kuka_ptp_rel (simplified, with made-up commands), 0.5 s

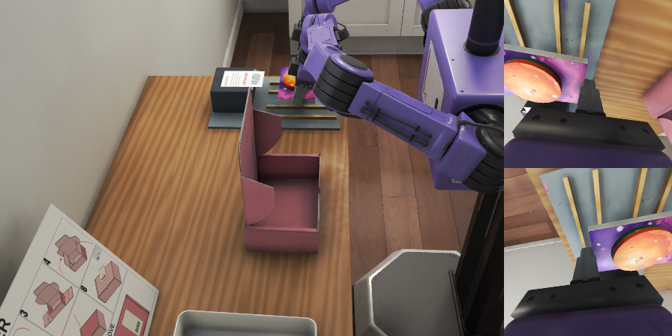R joints 150 91 34 131 -69 -99 72, 425 -347 87, 26 -2 -96, 1 100 -1, 0. L joints 111 -15 74 78 -55 -90 117, 427 -179 87, 28 1 -96, 1 100 1, 0. Torso joints 656. Base. Camera 365 1026 980, 12 -72 -68, -99 -10 -7

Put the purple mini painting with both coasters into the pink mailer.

R: PTP_REL {A1 -3.77, A2 -26.16, A3 7.01, A4 5.46, A5 4.58, A6 15.70, A7 16.63}
L: PTP_REL {A1 5.83, A2 21.72, A3 -0.77, A4 26.45, A5 -1.79, A6 1.72, A7 3.27}
